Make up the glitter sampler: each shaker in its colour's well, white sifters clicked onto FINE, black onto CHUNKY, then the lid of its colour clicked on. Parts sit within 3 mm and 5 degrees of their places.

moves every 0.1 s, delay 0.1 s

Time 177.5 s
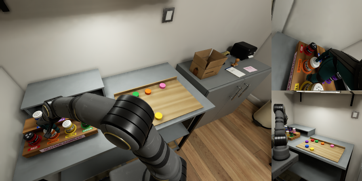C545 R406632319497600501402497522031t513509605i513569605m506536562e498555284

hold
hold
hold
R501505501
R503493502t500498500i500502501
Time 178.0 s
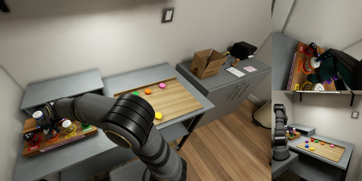C545 R405633319495600501402495522031t513509605i513570605m506536562e498555285

R511486507499501494500t500497500i500504501
R523481514499502496500
R540480523500505498500
R555484532500508499500i501500500
R565491538500511499500i500499500
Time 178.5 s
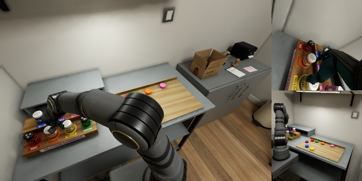C545 R415629324499600500403499526036t513507605i513573606m506536562e505554283

R571497541500512499500
R574503542500513499500
R575508542500513500500
R574513541500513500500
R573517541499513500500
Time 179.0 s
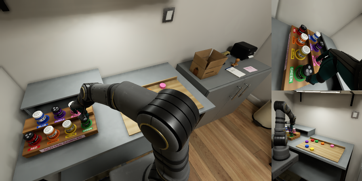C545 R442630339499600500409499541036t513506605i513572606m506536562e518551281

R572520541499513499500
R572523541500514499500
R572524541500514499500
R571525540500514500500
R567523538500512500500
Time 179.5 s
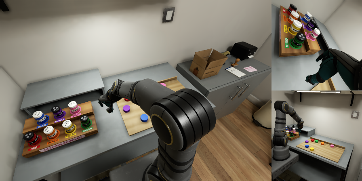C545 R468638354500600500417500556036t513506605i513572606m506536562e521550282

R561521535500511500500
R549522528500509499500
R537522521500507499500
R522518513501505499500
hold
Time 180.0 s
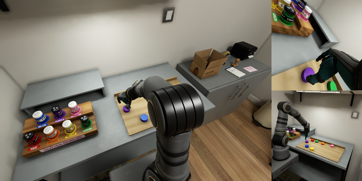C545 R486646364500600500424500565036t513506605i513572606m506536562e519552288

R505505503
hold
hold
hold
R500509500e493502505
R501517499e490504509
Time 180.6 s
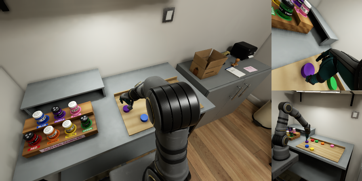C545 R487648364500600501425500566036t513506605i513572606m506536562e519552289

R501521499
R501519500t500502500i500499500
Rt500508500i500493500
Rt500511500i500489500
Rt500511500i500489500
